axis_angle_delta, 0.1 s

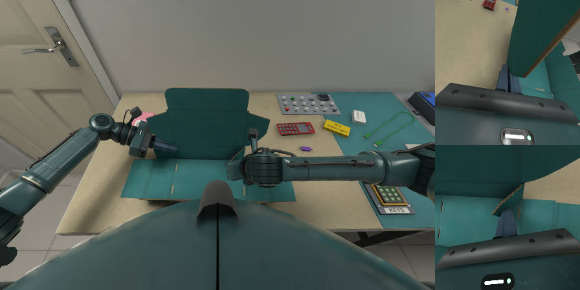R 406 -62 40, 54 18 -82, 27 -96 -3, 0. L 462 145 61, -2 -89 -45, -100 0 5, 2. Base. Head 0 52. Camera 103 0 536, 62 0 -79, 0 -100 0

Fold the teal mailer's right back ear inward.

right position: 1.9 2.1 -0.1; rotation: -0.19 0.19 -0.96 2.6
left position: -0.1 -0.1 -0.9; rotation: 0.98 0.05 0.20 1.6; gripper: 0.1
base: 0.0 0.0 0.0
head: 0.1 0.0
